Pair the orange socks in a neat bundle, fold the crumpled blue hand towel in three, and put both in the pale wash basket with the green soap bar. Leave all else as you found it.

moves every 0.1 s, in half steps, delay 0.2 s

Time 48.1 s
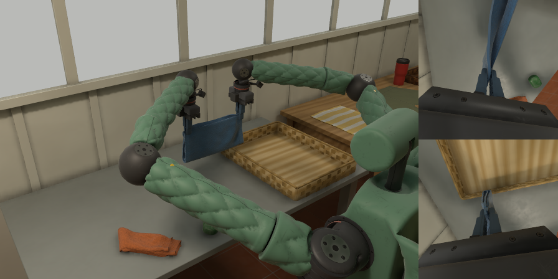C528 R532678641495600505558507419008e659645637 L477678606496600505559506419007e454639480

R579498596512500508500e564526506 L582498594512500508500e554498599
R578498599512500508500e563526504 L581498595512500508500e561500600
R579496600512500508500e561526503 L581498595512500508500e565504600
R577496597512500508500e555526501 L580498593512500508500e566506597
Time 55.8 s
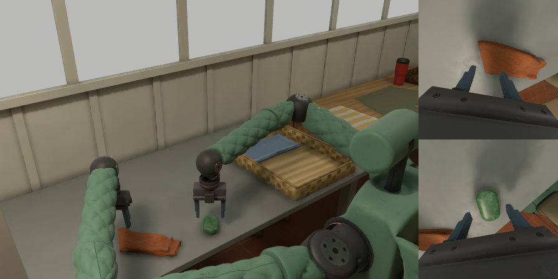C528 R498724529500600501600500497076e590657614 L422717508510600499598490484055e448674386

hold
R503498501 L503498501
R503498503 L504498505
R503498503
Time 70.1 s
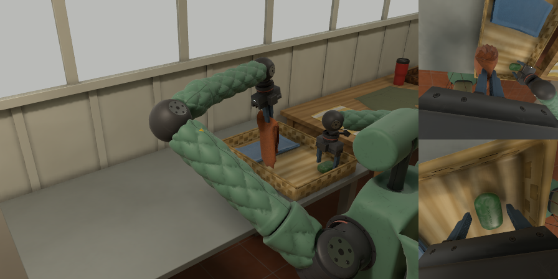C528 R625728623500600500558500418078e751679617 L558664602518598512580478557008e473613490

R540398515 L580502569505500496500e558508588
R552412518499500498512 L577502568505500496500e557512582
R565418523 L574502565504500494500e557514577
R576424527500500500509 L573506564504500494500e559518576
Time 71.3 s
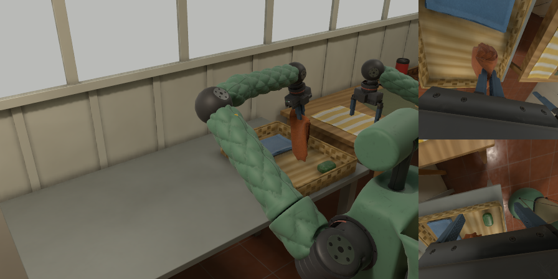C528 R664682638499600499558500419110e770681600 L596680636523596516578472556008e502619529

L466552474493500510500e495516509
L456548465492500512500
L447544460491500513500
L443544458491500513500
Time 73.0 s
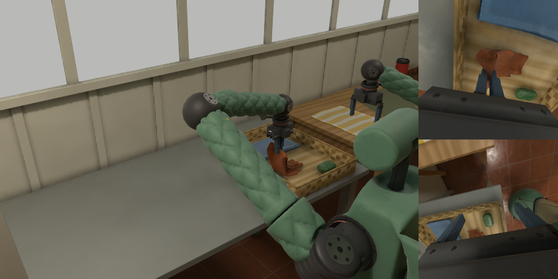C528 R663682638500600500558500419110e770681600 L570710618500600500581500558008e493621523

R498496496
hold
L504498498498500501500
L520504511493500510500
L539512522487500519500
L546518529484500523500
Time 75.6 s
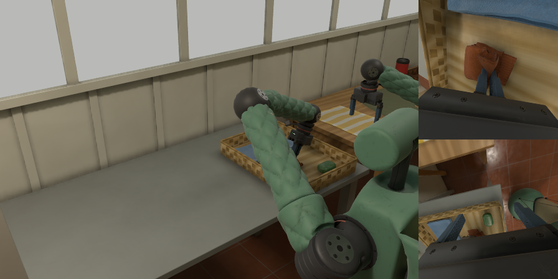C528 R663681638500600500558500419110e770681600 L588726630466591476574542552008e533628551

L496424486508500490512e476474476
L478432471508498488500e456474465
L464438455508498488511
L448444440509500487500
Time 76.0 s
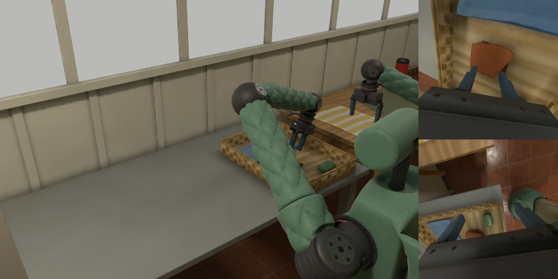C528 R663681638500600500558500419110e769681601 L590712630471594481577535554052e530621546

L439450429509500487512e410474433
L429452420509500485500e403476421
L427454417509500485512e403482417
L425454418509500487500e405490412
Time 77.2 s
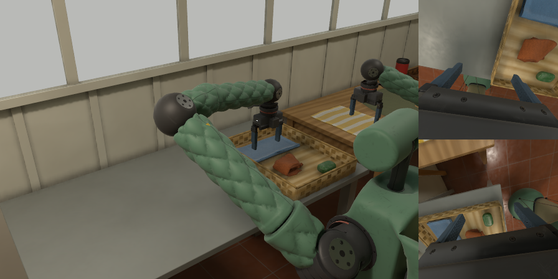C528 R663681638500600500558500419110e770681600 L551683586499600500582501558110e475609486

hold
hold
hold
L496496495
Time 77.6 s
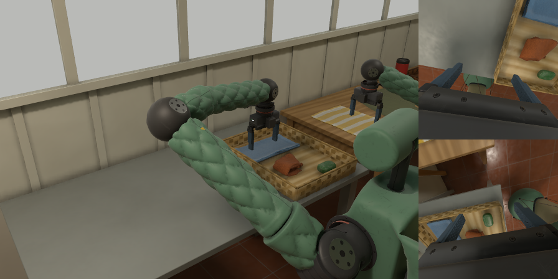C528 R663682638500600499558500419110e770681600 L549682583500600500582500558110e473609483

L496498495
L498498496
hold
hold
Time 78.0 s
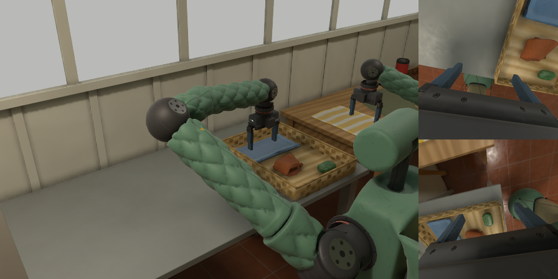C528 R663681638500600500558500419110e770681600 L548682583500600500582500558110e472610482

hold
hold
hold
hold
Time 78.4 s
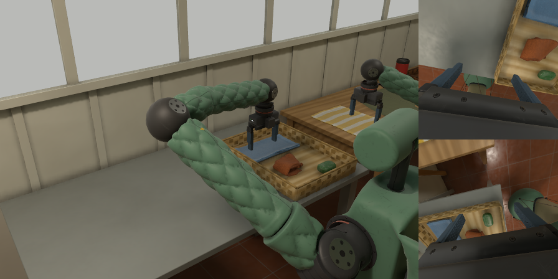C528 R663681638500600500558500419110e770681600 L548682583500600500582500558110e472610483

hold
hold
hold
hold
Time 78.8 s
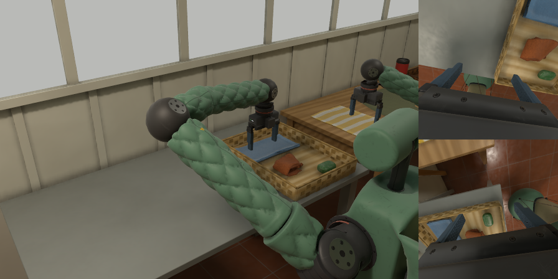C528 R663681638500600500558500419110e770681600 L548682583500600500582500558110e472610483

hold
hold
hold
hold
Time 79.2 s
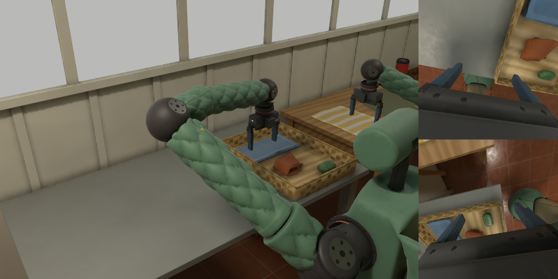C528 R663681638500600500558500419110e770681600 L548682583500600500582500558110e472610483

done
